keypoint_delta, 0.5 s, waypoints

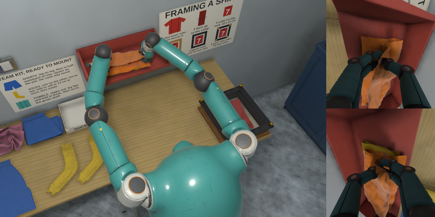R -91 1101 1146, -22 86 46, 36 52 -78, 0, tips 0 -2 141, 12 8 145, -12 6 145. L -298 1100 1065, -20 86 47, -35 -51 78, 0, tips 0 3 142, 12 -4 144, -12 -4 144. Base. Camera 1491, 1 81 59, 100 -1 0

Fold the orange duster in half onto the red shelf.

R499502499507509486508507485t500515492i500485492m500485493 L500503500505511486506508484t500484490i500514493m500514493 B500500500
